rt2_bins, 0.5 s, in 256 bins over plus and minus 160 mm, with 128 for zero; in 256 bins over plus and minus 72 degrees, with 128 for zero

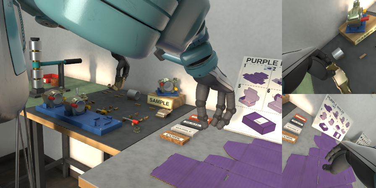R 521 -242 147, 0 0 -100, 100 0 0, 17, tips 15 31 124, 21 62 126, 4 63 125. L 550 440 103, -24 -17 -96, -78 -55 30, 9, tips 15 -32 124, 24 -56 125, 6 -56 125. Base. Camera 158 -627 335, 42 87 -25, 91 -42 6

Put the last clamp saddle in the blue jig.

0 128 128 128 128 128 128 209 128 128 128 128 128 128 128 128 128 90 68 148 126 127 53 255 128 128 128 128 128 128 128 128 128 128 128 128
